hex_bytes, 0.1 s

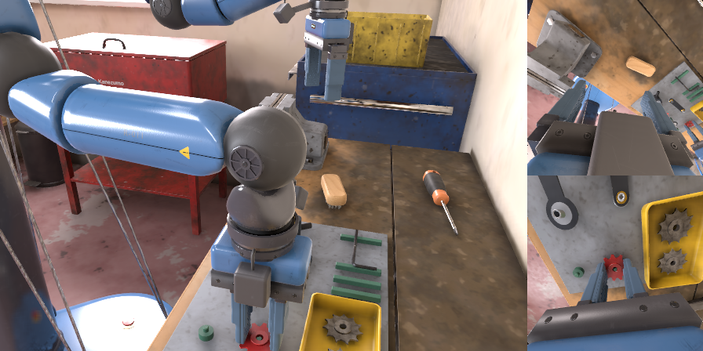R 3 369 348, -1 100 0, 97 0 -25, 29. L 113 200 783, 0 100 0, 25 0 -97, 94. Base. Camera 1202, 1 45 90, 100 -2 0

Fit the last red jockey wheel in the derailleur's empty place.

8008008007F68007FFFFF800800800800800800000800800800
